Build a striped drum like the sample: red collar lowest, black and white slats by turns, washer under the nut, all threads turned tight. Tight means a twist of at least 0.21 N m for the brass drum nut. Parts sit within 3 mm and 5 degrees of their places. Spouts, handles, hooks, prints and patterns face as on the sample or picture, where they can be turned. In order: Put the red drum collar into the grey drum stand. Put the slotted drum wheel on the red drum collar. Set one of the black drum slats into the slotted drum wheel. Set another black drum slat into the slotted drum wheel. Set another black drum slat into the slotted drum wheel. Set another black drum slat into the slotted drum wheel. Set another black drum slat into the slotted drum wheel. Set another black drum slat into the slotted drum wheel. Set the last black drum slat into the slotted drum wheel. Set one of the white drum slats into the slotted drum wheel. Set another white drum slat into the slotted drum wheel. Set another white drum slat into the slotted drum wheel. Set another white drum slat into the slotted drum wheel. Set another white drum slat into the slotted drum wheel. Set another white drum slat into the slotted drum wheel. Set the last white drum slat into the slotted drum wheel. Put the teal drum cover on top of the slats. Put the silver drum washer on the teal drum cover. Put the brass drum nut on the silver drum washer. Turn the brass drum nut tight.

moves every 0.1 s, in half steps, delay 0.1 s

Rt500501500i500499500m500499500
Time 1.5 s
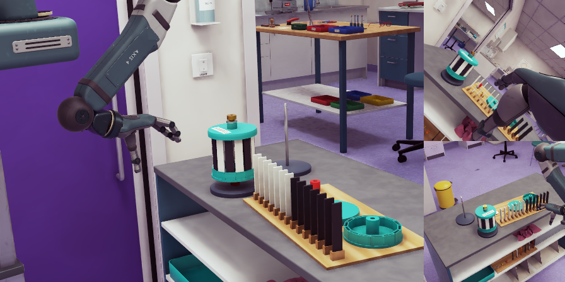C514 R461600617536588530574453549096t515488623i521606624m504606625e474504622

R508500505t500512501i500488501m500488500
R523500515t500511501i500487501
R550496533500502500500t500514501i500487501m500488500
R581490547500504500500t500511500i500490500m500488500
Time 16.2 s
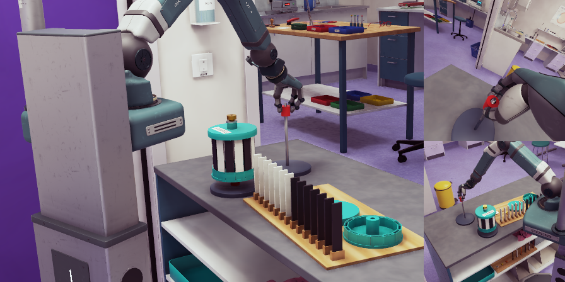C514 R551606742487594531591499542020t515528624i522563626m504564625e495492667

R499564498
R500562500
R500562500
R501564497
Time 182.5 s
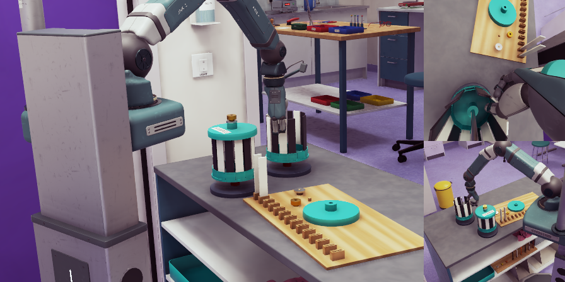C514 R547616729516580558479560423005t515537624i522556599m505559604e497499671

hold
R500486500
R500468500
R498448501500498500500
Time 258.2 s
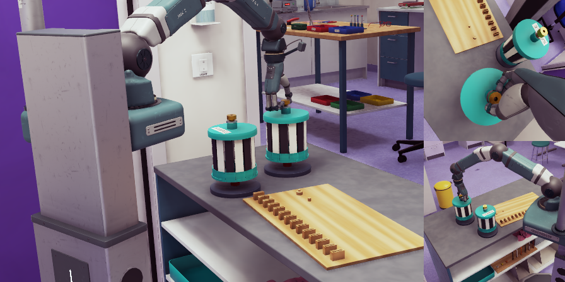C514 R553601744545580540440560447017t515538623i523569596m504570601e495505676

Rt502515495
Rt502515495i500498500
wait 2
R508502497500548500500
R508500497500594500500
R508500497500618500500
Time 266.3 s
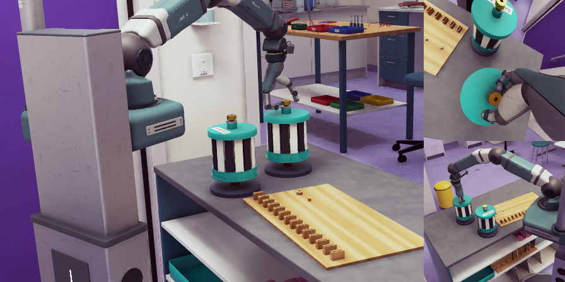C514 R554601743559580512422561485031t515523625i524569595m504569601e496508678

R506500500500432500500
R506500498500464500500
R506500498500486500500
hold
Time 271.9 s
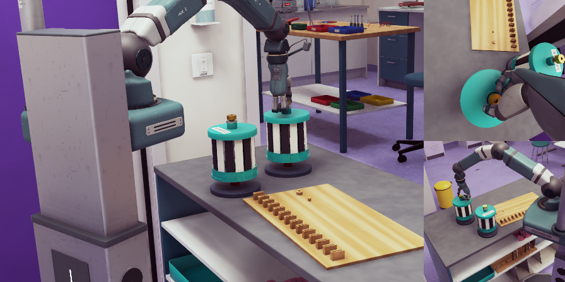C514 R553602743526580554465560428020t518533624i525568595m503568601e496503674

Rt497488500m500499500
Rt496493500
Rt496498500
hold
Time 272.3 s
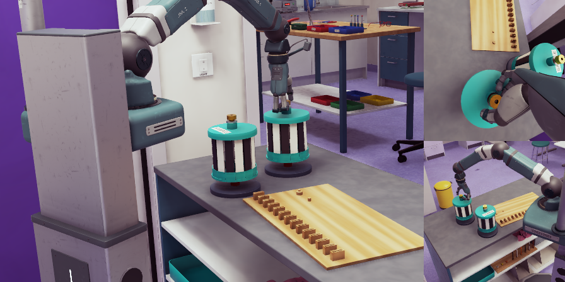C514 R553602743526580554465560428032t517522624i525569595m503569601e496503674

hold
R503500501500490500500
R503500503500472500500
R503500501500436500500
R504500500500400500500
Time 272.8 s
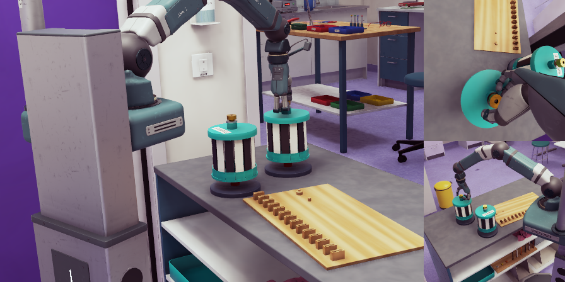C514 R553602743522580556471560425031t516523624i525569595m503569601e497503674

R506500500500382500500
R504500499500378500500
R502500499500378500500
R502500499500378500500t499499500
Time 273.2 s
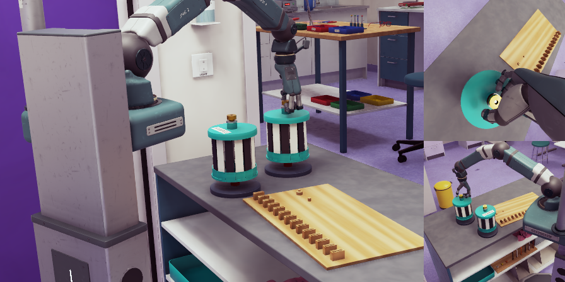C514 R552602743477580555531560426030t516523624i525569595m503568601e499505673

R503500501500378500500
R501500502502378499500
R501500502502378499500
R501500502500378500500
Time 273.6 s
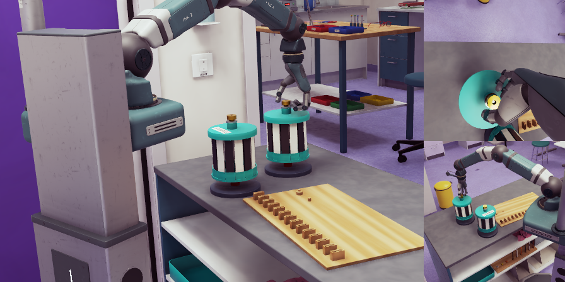C514 R551602742442580518576560476031t515523624i525569595m503568601e502511674

R501502502500378500500
R499500503500378500500
R499500503500376500500
R498500501500378500500
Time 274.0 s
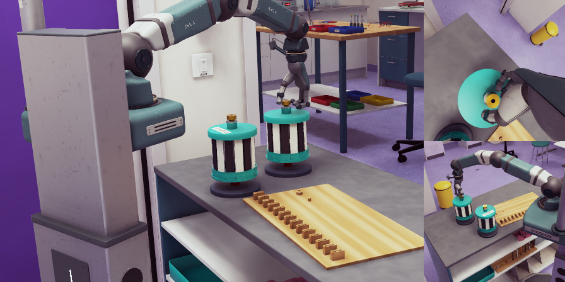C514 R551602740449580468567560543031t515523624i525569595m503568601e504519677

R500500500500378500500
R500500500500378500500
R498500501500378500500
R498500501500382500500
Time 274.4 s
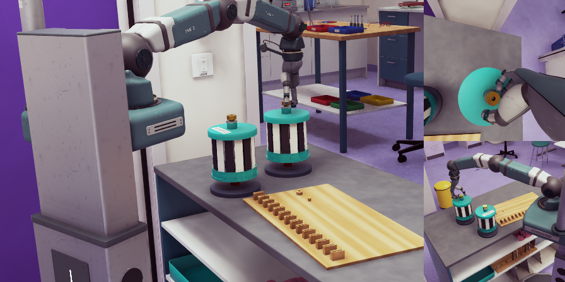C514 R553602740492580440510560579031t515523624i525569595m503568601e502524680

R499498498500402500500
R500498496500430500500
R500500496500462500500
hold
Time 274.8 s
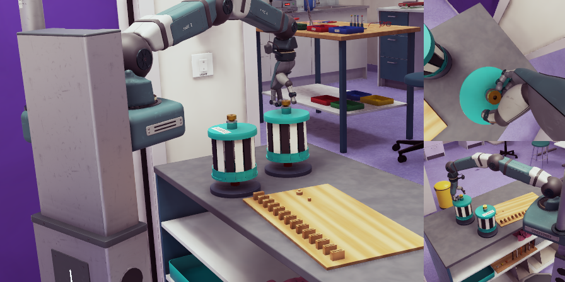C514 R554602740532580449457560568031t515523624i525570595m503568601e500520680

R503500497500498500500
hold
hold
Rt500506501
Rt500517499
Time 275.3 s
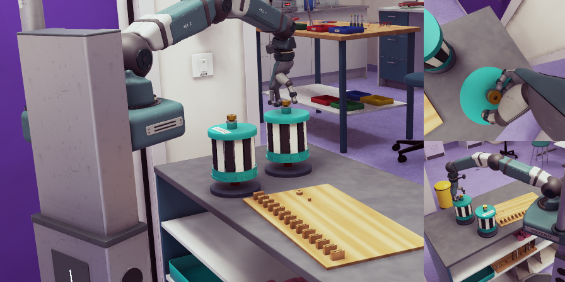C514 R554601740536580452453560564031t515523624i525570595m503568601e500520680

Rt503526494
Rt504528491
Rt505526490
Rt505527486
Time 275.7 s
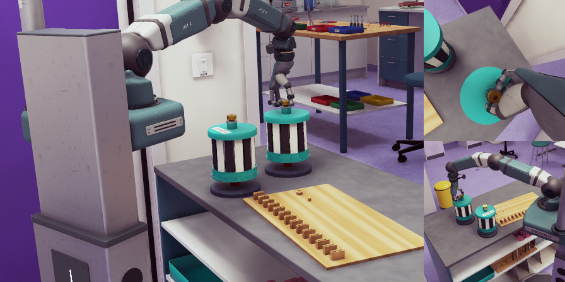C514 R554601740536580452453560565014t516540622i525571594m503568601e500520680

Rt505529483
hold
Ri499495501
Rt503526484
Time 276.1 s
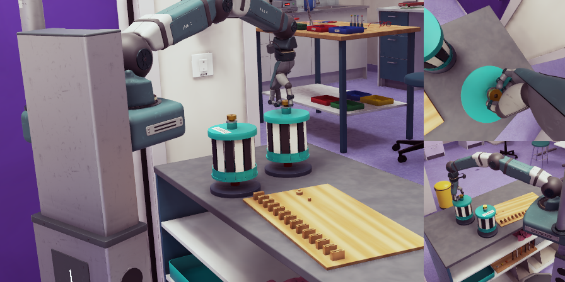C514 R555601739536580452453560565012t518544621i525574594m503569601e500520680

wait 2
R496504495498544501500
R495506491498586501500
R495506491498608501500t505526484
R493504492500608500500
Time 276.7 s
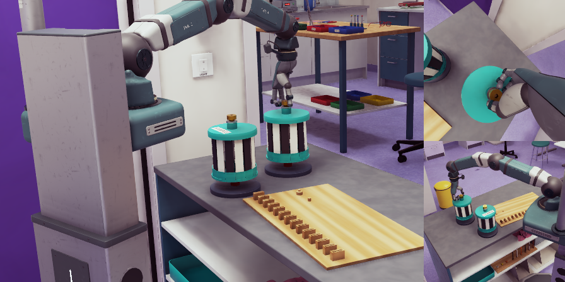C514 R554601738520580443473560575012t516545621i525573594m503570601e501521680

R494504496500610500500t506525485
R492504496500610500500t507525485
R493504498500610500500
R494506500498608501500
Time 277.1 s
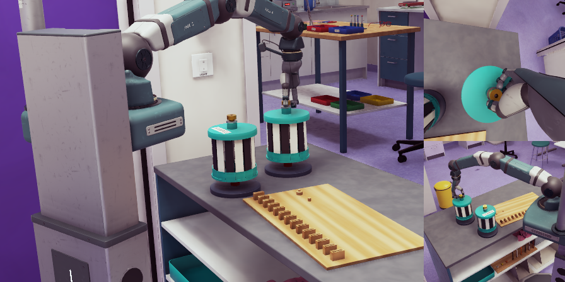C514 R551601738476580445533560573012t517545621i525574594m503570601e502519678

R494504502498608501500
R495504504500608500500
R498504505500610500500
R500504504500602500500
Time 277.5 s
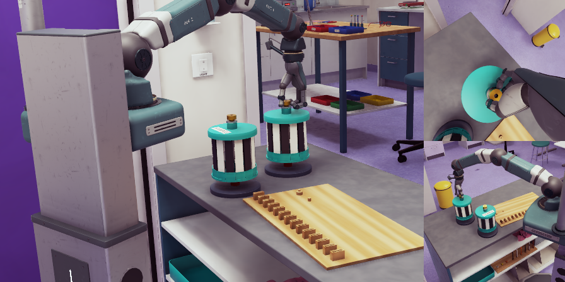C514 R548601739444580477574560531012t519545621i525573593m503569601e502514676

R501504504500568500500
hold
hold
hold
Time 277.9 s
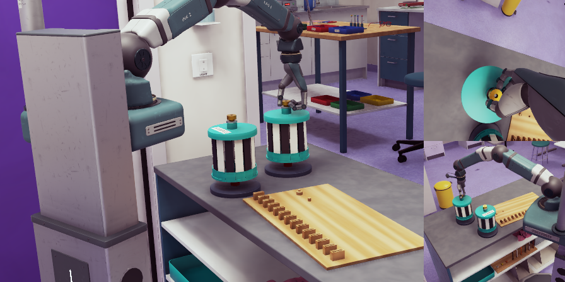C514 R548601741440580506580560493012t519544621i525573593m503569601e501509674

R503504501498522501500
R503504501498544501500
R503504501500556500500
R503504501500552500500
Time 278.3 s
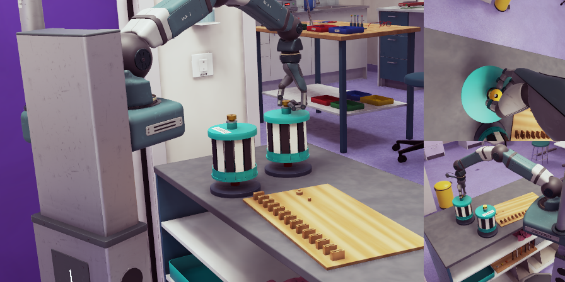C514 R548601741442580514578560482012t519544621i525573593m503569601e501509674

R503504501500534500500
R504504499
hold
R504504499498502501500
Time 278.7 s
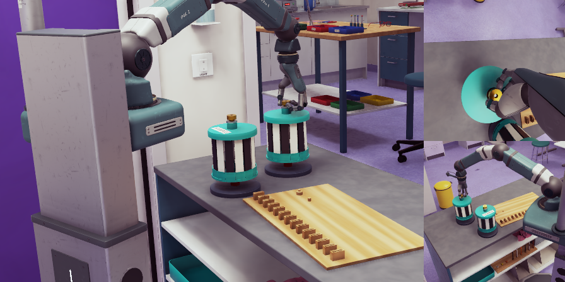C514 R548601742447580528571560464012t519544621i525573593m503569601e500506673

hold
hold
R504504499500522500500
R504504499500544500500
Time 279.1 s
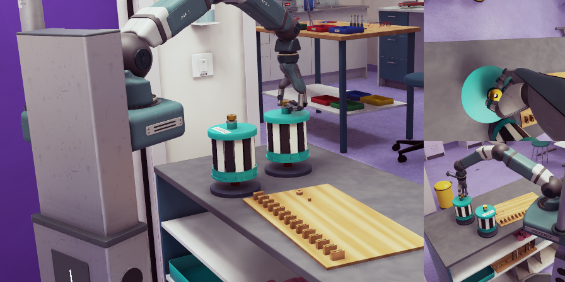C514 R548601742447580528571560463012t519544621i525573593m503569601e500507673

R503504501500556500500
R504504500498552501500
R504504499498534501500
R504504499500516500500
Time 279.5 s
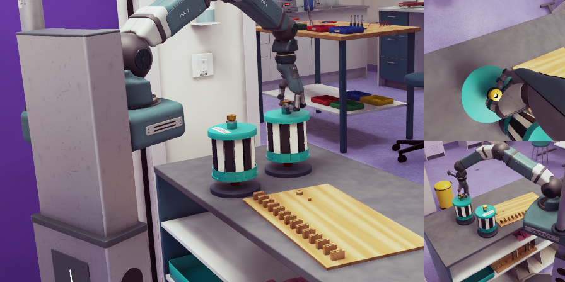C514 R548602743458580543556560443012t519544621i525573593m503569601e499505673

hold
hold
R504504499498522501500
R504504499500544500500
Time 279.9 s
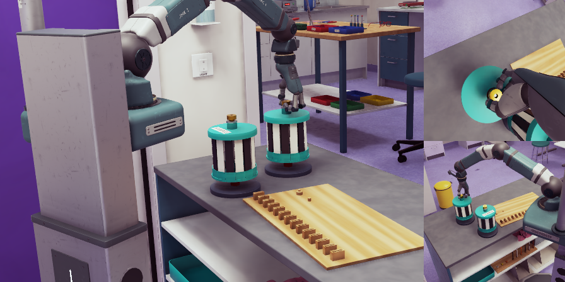C514 R548602744461580546552560439012t519544621i525573593m503569601e499505673

R504504499500554500500
R506504498500552500500
R506504498498534501500
R503504497500516500500
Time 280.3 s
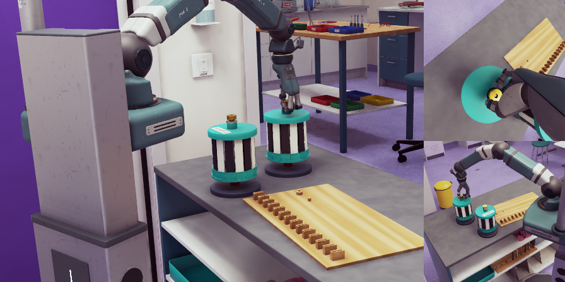C514 R549602745478580556530560426012t519544621i525573593m503569601e498504673

hold
R503504497500502500500
hold
hold
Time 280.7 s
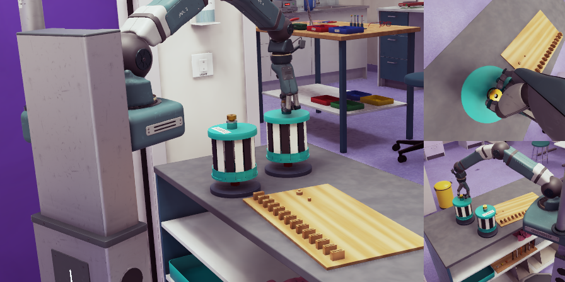C514 R549602745481580557525560424012t519544621i525573593m503569601e498504674

R505504496500522500500
R506504498500544500500
R506504498500554500500
R506504498500552500500
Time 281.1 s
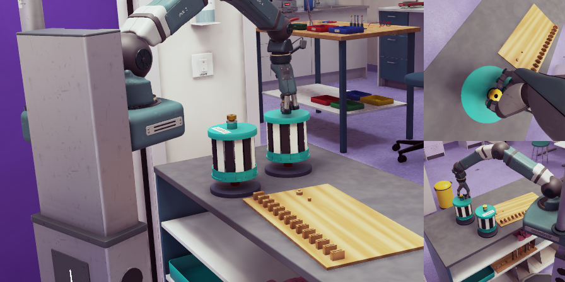C514 R550602745489580559515560421012t519544621i525573593m503569601e497504674

R506504498500534500500
hold
R503504497500504500500
Rt503526485
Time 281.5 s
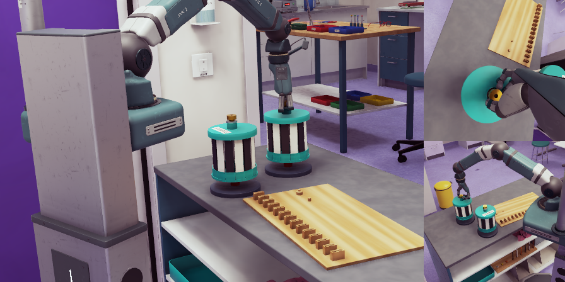C514 R551602745503580560496560420012t519544621i525573593m503569601e497504674

Rt502526485
R503504497500504500500t501526484
R505504496500522500500t501526484
R506504498500542500500t501526484
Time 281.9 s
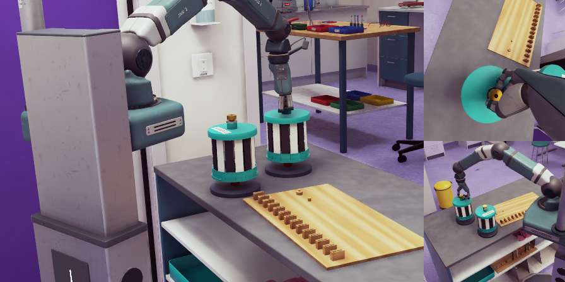C514 R551602745504580560495560420012t518544621i525573593m503569601e497504674

R506504498500554500500
R504504499500552500500
R503504497500534500500
hold
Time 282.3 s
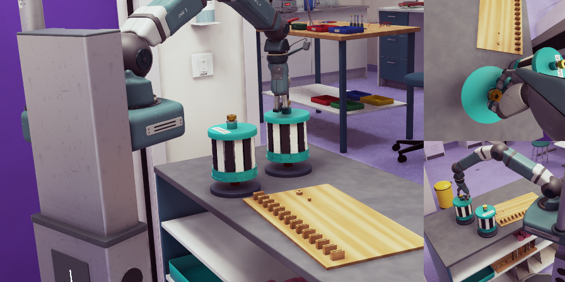C514 R552602745523580555470560426012t515544621i525573594m503570600e496505675

hold
hold
hold
Rt501480504i500499500m500499500
Rt505477503
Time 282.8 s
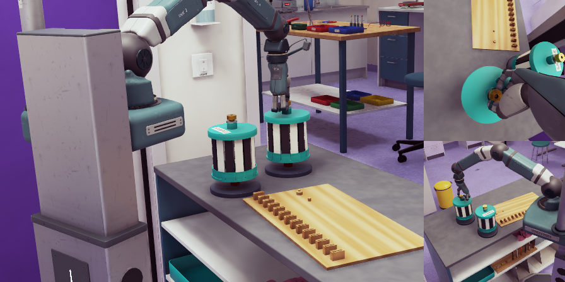C514 R552602745526580554465560428012t514544621i525572594m503570600e496505675

Rt509475503
Rt503477500i500501500m500501500
Rt496485499
Rt493492499
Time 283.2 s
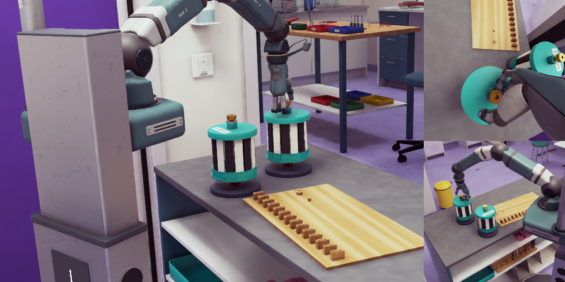C514 R552602745526580554465560428036t521520624i525572594m503570600e496505675

Rt494499500
hold
hold
R502500493500490500500
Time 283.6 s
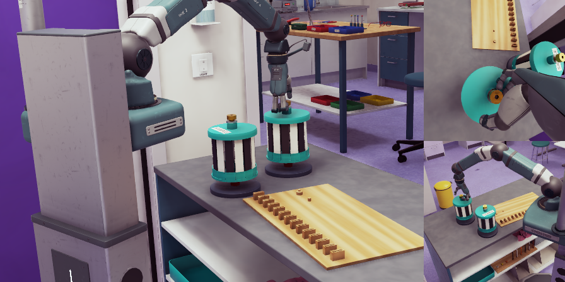C514 R553602745526580554465560428043t514513623i525572594m503570600e496505675

R502498489500474500500
R502498489500442500500t500503500
R500498496500412500500t501506501
R499500498500396500500t501507501
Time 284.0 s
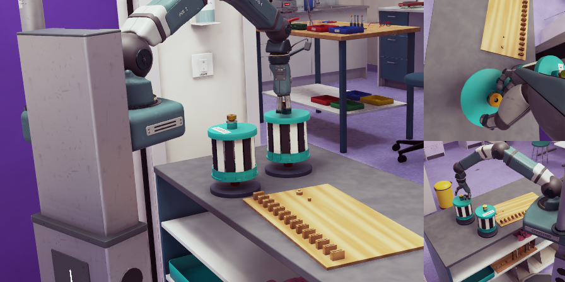C514 R552602743509580559487560421042t514514623i525572594m503570600e497503674

R500500500500392500500t501506501
R499500498500390500500
R502500499500390500500t501502500
R502502499500392500500
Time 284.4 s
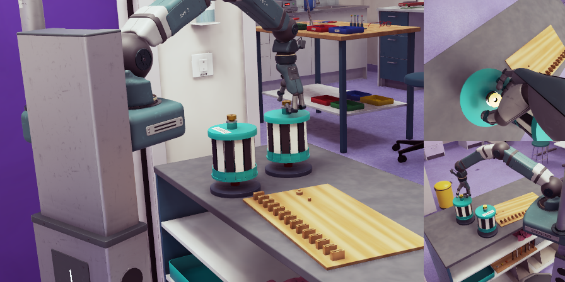C514 R550602743465580549546560434035t515521625i525572594m503570600e499504673

R500500500500394500500t500501500
R497500499502412499500
R496498500502434499500
R496500500500462500500
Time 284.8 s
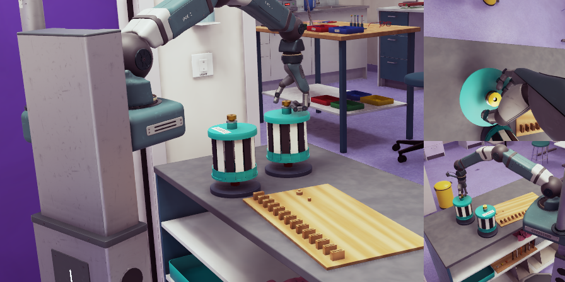C514 R549602741442580516577560478034t515522624i525572594m503570600e502509674

hold
R500500500500498500500
hold
Rt500508500
Rt501520498
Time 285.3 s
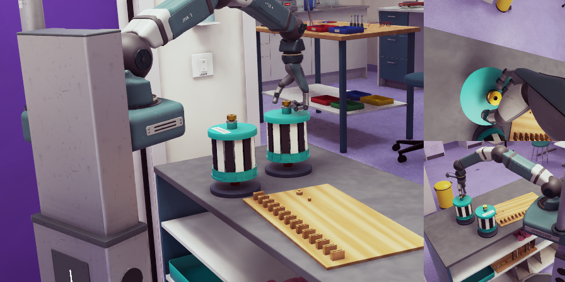C514 R549602741441580510579560487034t515522624i525572594m503570600e502510674

Rt503528493
Rt504528491
Rt505528487
R504500500t505529484
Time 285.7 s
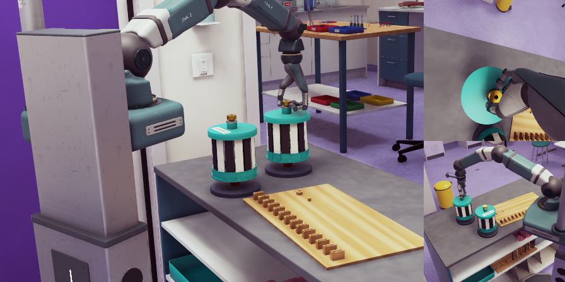C514 R548602741441580510579560487014t517542622i525573594m503570600e502510674

Rt505529483
Rt505529482m500499500
Rt504528483
Ri500497501
Rt504527483
hold
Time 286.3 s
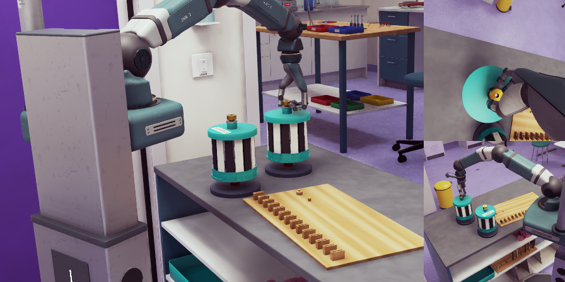C514 R548601741441580510579560487013t517546621i525575593m503571600e501510674

hold
R503502503500520500500
R498500507500542500500
R501500508500554500500t506527483
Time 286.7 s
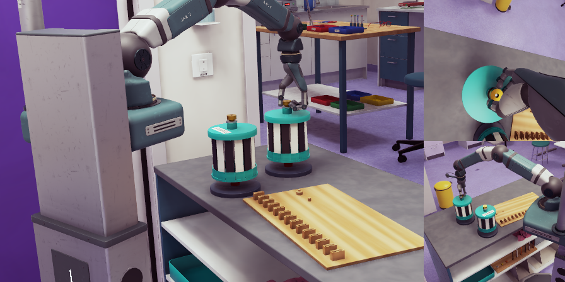C514 R548601741441580512578560483012t517546621i526575593m503571600e501509674

R502500506500552500500t506526484
R504500505500534500500
hold
hold
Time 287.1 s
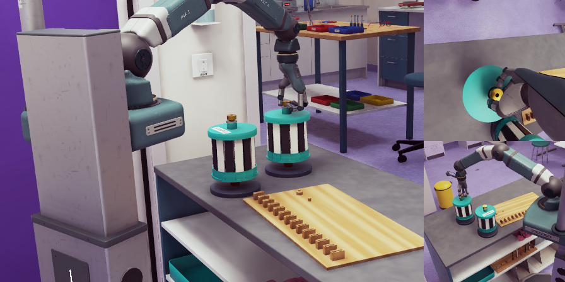C514 R548601743448580531569560459012t517547620i526576593m502572600e500507674

hold
R503500503500514500500
R503502503500528500500
R503502503500536500500
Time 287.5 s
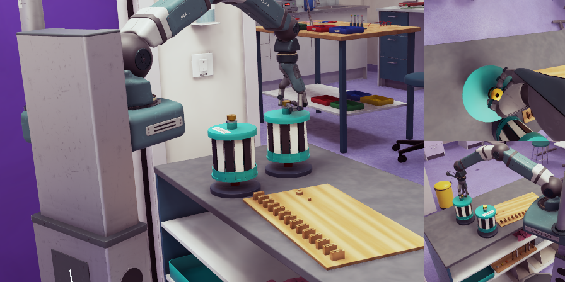C514 R548601743450580533567560456012t517547620i526576593m502572600e500506674

R503502503500534500500
R503502503500522500500
R503500501500510500500
hold
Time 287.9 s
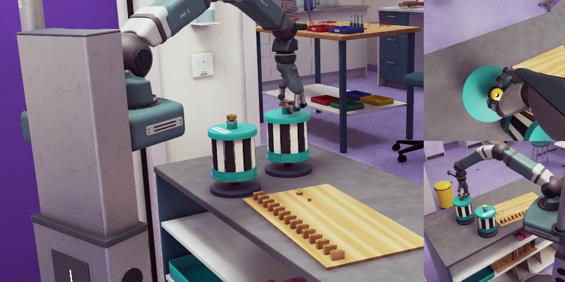C514 R548601744458580543556560443012t518547620i526576593m502572600e499505674

hold
R503502501500522500500
R503502503500542500500
R503502503500554500500
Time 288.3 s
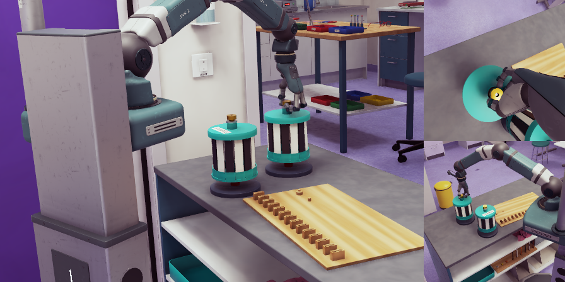C514 R548601744461580545552560440012t518547620i526576593m502572600e499505674

R503502503500552500500
R503500503500532500500
R501500502500512500500
hold
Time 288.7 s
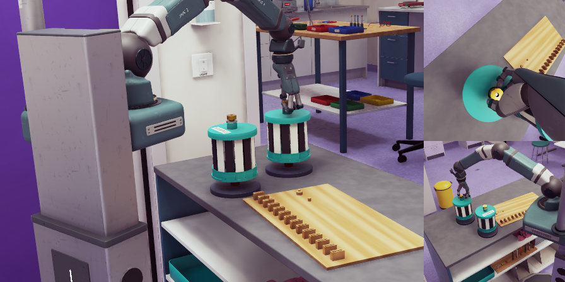C514 R550601745477580556531560426012t518547620i527576593m502572600e498504674

R500502500
R500502500500502500500
R503502501500516500500
R503502501500528500500
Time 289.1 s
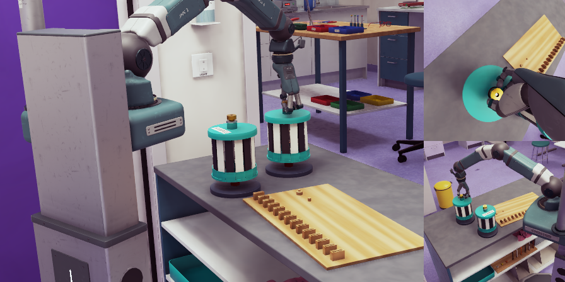C514 R550601745478580556530560426012t518548620i527576593m502572600e498504674

R503502501500536500500
R503502501500536500500
R503502501500524500500
hold
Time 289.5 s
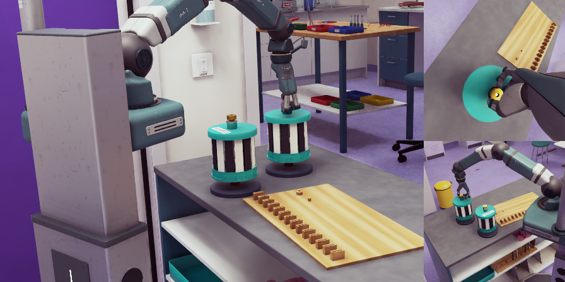C514 R551601746490580559513560421012t517548620i527576593m502573600e498504674

hold
Rt501501500i500499500m500499500
Rt500478504
Rt503477504
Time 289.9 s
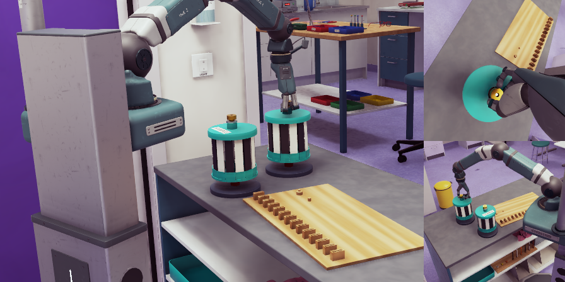C514 R551601746493580560510560421012t517547620i527576593m502573600e498505674

R500500500t504478502
Rt498479500m500501500
Rt496488500
Rt495494500
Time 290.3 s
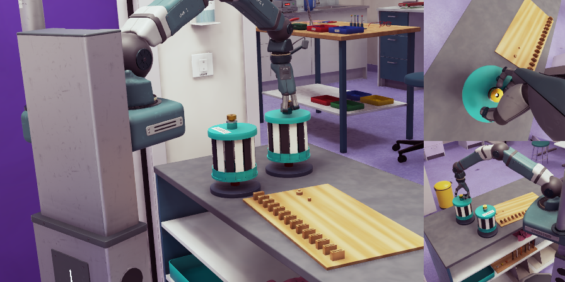C514 R551602746493580560510560421036t520523624i527575593m502572600e498504674

hold
Rt499501500
hold
Rt500501500
hold
R500500500500498500500
R502500495500490500500
R504500492500476500500
